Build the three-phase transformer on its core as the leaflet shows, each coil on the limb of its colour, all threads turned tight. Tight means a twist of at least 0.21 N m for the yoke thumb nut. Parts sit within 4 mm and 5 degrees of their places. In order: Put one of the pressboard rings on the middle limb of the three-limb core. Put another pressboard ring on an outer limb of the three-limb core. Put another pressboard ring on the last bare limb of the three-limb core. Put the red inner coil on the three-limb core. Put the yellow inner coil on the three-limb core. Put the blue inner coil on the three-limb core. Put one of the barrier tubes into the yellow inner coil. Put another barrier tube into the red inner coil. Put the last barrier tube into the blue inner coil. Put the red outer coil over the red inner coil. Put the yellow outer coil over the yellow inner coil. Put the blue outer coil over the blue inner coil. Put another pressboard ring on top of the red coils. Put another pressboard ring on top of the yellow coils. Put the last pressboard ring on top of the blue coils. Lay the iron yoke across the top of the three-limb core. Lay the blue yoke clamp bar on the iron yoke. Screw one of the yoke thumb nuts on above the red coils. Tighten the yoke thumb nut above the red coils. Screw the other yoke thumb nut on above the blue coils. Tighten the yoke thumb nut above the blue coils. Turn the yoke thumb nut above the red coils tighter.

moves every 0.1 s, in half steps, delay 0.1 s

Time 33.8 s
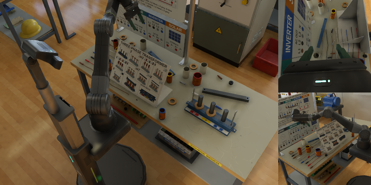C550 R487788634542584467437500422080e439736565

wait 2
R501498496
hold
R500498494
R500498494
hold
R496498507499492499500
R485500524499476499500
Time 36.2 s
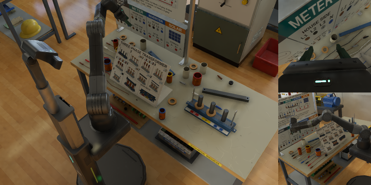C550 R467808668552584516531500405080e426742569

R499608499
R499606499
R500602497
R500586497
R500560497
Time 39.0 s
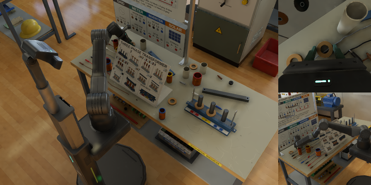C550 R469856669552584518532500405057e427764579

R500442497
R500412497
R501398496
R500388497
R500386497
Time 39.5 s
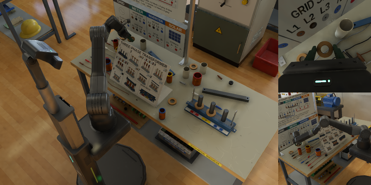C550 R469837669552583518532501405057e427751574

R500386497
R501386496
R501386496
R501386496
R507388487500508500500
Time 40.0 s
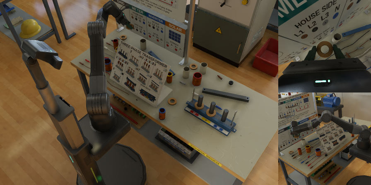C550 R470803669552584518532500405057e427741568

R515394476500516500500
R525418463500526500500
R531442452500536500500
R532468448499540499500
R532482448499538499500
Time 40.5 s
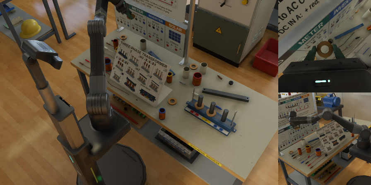C550 R475784661554584506510501401057e430737566

R534494449500538500500
R532498448500540500500
R532502448500540500500
R531502449500538500500
R531500446499538501500
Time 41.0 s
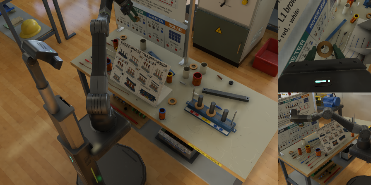C550 R484784648553584486474501403057e435737566

R529500448499538501500
R529502448500538500500
R531502449500538500500
R528500449503538503500
R527502450503538506500
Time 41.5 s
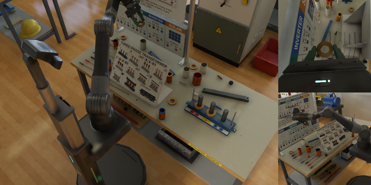C550 R492785634544584469442500419057e441735564

R527502450503538506500
R525504457506536506500
R515500473504522504500
R504498487
hold
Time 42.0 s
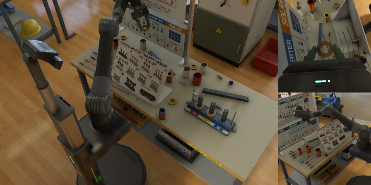C550 R498786625530587461422500438057e447733562

hold
R513498479504516501500
R524500459506532503500
R530502450507538504500
R527504453507538504500
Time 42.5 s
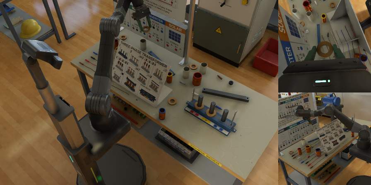C550 R501786620523588459413500451057e451730558

R525502455506538503500
R527502453504538501500
R528502455504538501500
R528500455504538501500
R528500455503538500500
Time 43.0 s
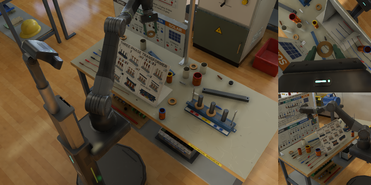C550 R508787608507591458401500484057e458726552

R528502455501538501500
R528502455501538501500
R528502455503538500500
R528500455501538499500
R528500455500538500500
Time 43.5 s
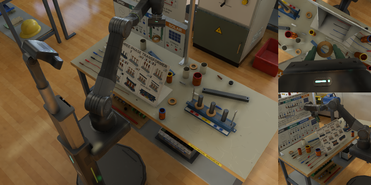C550 R516788596491591460402500520057e466722546

R528502455500538500500
R528502457500538500500
R528502457500538500500
R530502456500538500500
R528500455500538500500
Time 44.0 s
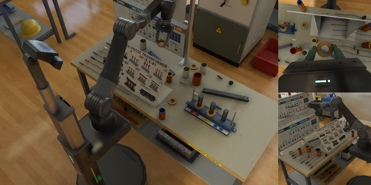C550 R524789585478591466416500554057e473720539

R528500457499538501500
R528502457499538501500
R528504457499538501500
R528500457499538501500
R527500459499538501500
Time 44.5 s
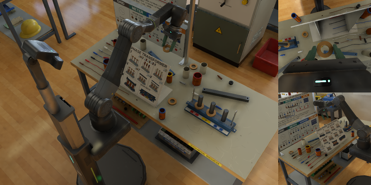C550 R532790574466591475440500580057e480719531

R527502459499538504500
R528502460499538504500
R530502459499538504500
R528500460499538504500
R528500460499538504500
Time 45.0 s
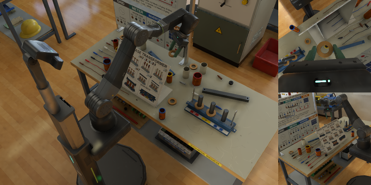C550 R540791563456589488473500596057e487718523

R528500460499538504500
R528502460500538506500
R528500460500538506500
R528500460501538507500
R527500462501538507500
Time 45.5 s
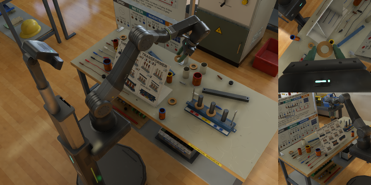C550 R548791552450586505509500600057e494718514

R530502462500538506500
R531502463501538504500
R531502463501538504500
R530500462501538501500
R531500460500538500500
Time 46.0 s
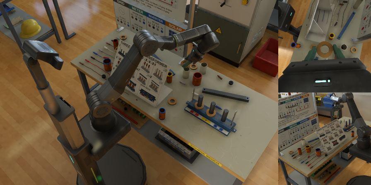C550 R557792542450583524543500590057e498718505

R531500460500538500500
R532502462500538500500
R534502460500538500500
R534502460500538500500
R534500460499538499500
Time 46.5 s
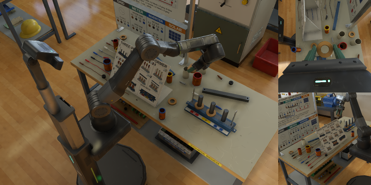C550 R566793531461583540572500569057e500717495

R532500462500538497500
R534502460501538499500
R535502459500538500500
R535500459500538500500
R534500460499538499500
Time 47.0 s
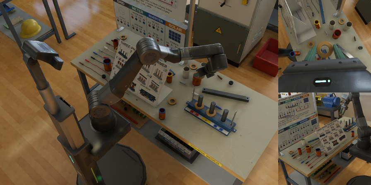C550 R576794520478583551592500539057e500715488

R532502459499538499500
R534502457500540500500
R535500456500540500500
R535500456499538499500
R534502457499538499500
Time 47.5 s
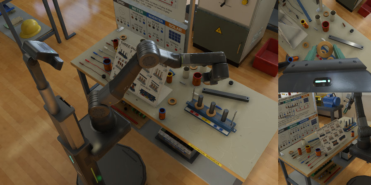C550 R586795509498583555600501503057e499714481

R534502457500538500500
R535502456501538499500
R535500456500538497500
R534500455499538499500
R534500455500538500500
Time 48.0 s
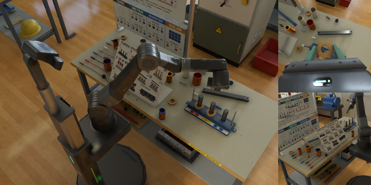C550 R597796497518583552595500468057e499713477

R535504456500540500500
R534508455499540499500
R532516453499538499500
R534530455500538500500
R534548455500538500500
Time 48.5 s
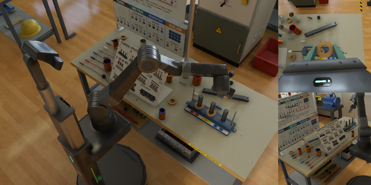C550 R607799484535584543577501436057e501715474

R525572463499530499500
R515584476499520499500
R506572489500510500500
R499548496
R496522499
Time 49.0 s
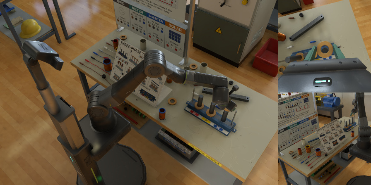C550 R612817477542584535563501422057e508722473

hold
R497498500
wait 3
R496496501
R494496503
hold
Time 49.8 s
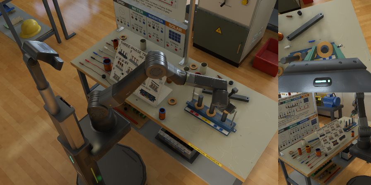C550 R612820478542584535563501422057e508722473

hold
hold
R494508497499502499500
R492518497
R493528499
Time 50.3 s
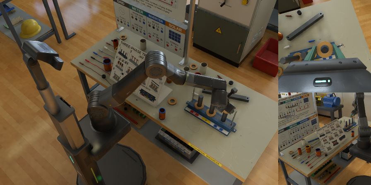C550 R611822477543584534562500422057e508722474

R496536499
R499548499
R499558499
R497564500
R497564500
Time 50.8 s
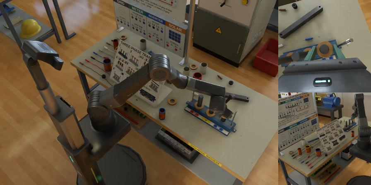C550 R611836477543584534562500422057e514728473

R497554500
R497540500
R497526500
R497518500
R497508500
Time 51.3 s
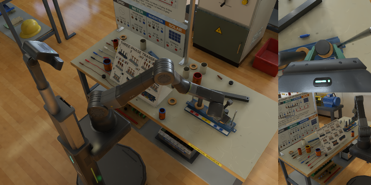C550 R611847477543584534562500422057e518734473

R497502500
hold
hold
R497498500500500500510
R497498500500500500506
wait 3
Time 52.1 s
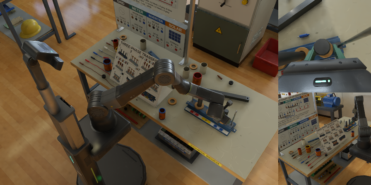C550 R611847477543584534562500422063e518734473

R497498500
R497484500
R497460500
R497432500
R497408500
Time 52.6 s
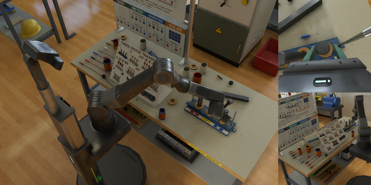C550 R611840477543584534562500422063e515730473

R497394500
R497388500
R497388500
R497388500
R494390503500498500500
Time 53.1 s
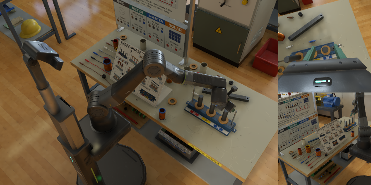C550 R611810477543584534562500422063e504718474

R489392509
R475402523500496500500
R456416544500492500500
R439436561500488500500
R428456572500484500500
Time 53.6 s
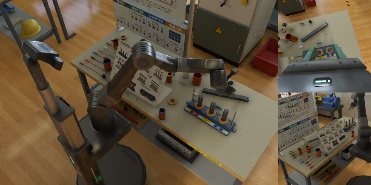C550 R603787486541584536567500425063e490707477

R423476578500484500500
R421488580500484500500
R421494580500484500500
R421500580500484500500
R420502581500484500500
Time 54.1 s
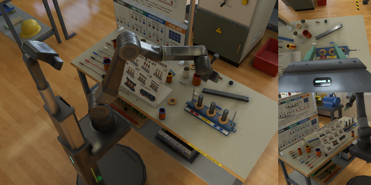C550 R582784508536584542577499436063e475698483

R420502581501484501500
R420502581501484501500
R420502581500484500500
R421502580500484500500
R420502578501484501500
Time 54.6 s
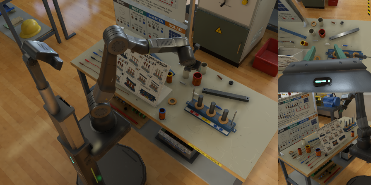C550 R561785530529584546585499448063e462694488

R420502578501484501500
R420500581500484500500
R420502581500484500500
R421502580500484500500
R421502577500484500500
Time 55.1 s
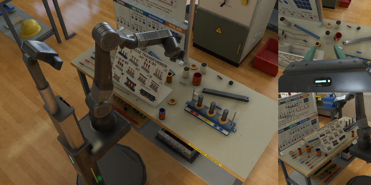C550 R540785552522584550592499461063e452691490

R420502578501484501500
R421504580501484501500
R423504578500484500500
R423502578500484500500
R420502578501484501500
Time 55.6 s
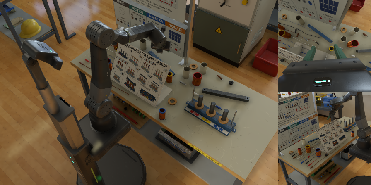C550 R520787573514584552597499475063e446691494

R420502578501484501500
R423502578501484501500
R423502578501484501500
R423502578500484500500
R423502578501484499500
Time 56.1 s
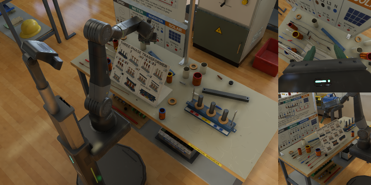C550 R499787595506584554599500490063e443692501

R421504577501484501500
R421502577501482501500
R421502577501484501500
R423502578500484500500
R421502577500484500500
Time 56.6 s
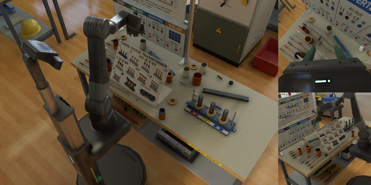C550 R477789617498584554600500505063e440695513

R423502575503484500500
R423502575503484500500
R424504577501484501500
R423508575501484501500
R424516574501484501500
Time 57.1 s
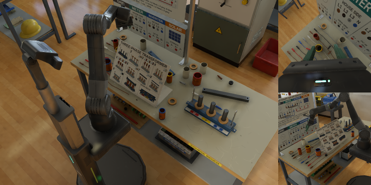C550 R456790639490584553598500520063e436701527

R427526571500484500500
R432542565500486500500
R441560557501488501500
R458578540501492501500
R477594520501496501500
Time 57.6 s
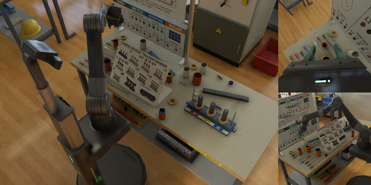C550 R440805656483584551595500531063e431712544

R492600506503498500500
R499600499
R500586497
R500560497
R501534496
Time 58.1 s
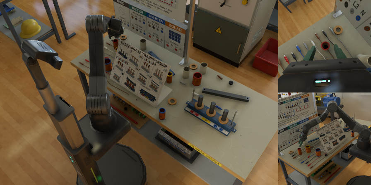C550 R438829657483584552595500532063e431722554

hold
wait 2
R500498497
hold
R503498494
hold
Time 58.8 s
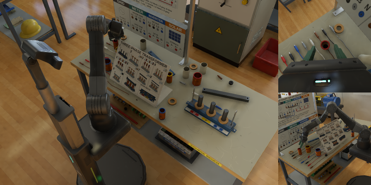C550 R439831657483584552595500532063e431723555

hold
hold
R497516508
R494532517
R493544521
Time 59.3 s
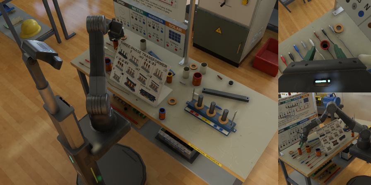C550 R439833658483584552595500532063e431726558

R494542520
R496538513
R499530504
R500516497
hold
